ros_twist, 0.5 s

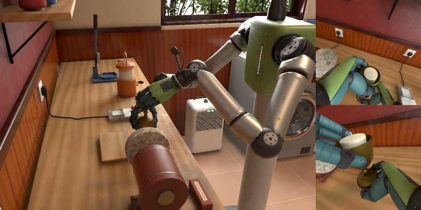R 591 167 92, -13 71 -70, 98 18 0, 53, tips 15 13 124, 21 79 125, 4 82 125, -12 75 122, -27 77 109. L 591 166 215, 48 -57 -67, -76 -64 0, 55, tips 15 -11 124, 21 -80 125, 4 -81 126, -13 -75 122, -28 -90 109. Camera 621 1137 642, -7 -90 -43, -100 8 0

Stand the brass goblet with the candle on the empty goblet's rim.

right_twist: {linear: {x: 0.000, y: 0.000, z: 0.000}, angular: {x: 0.00, y: 0.00, z: 0.00}}
right_gripper: {position: 0.038}
right_thumb: {thumb_x: 0.000, thumb_y: 0.000, thumb_z: 0.000}
right_index: {index_x: 0.000, index_y: 0.000, index_z: 0.000}
right_middle: {middle_x: 0.000, middle_y: 0.000, middle_z: 0.000}
right_ring: {ring_x: 0.000, ring_y: 0.000, ring_z: 0.000}
right_little: {little_x: 0.000, little_y: 0.000, little_z: 0.000}
left_twist: {linear: {x: 0.001, y: 0.000, z: -0.014}, angular: {x: 0.00, y: 0.01, z: 0.00}}
left_gripper: {position: 0.040}
left_thumb: {thumb_x: -0.003, thumb_y: 0.006, thumb_z: 0.000}
left_index: {index_x: -0.001, index_y: -0.004, index_z: 0.001}
left_middle: {middle_x: 0.000, middle_y: -0.004, middle_z: 0.001}
left_ring: {ring_x: 0.000, ring_y: 0.003, ring_z: 0.000}
left_little: {little_x: 0.000, little_y: 0.000, little_z: 0.000}
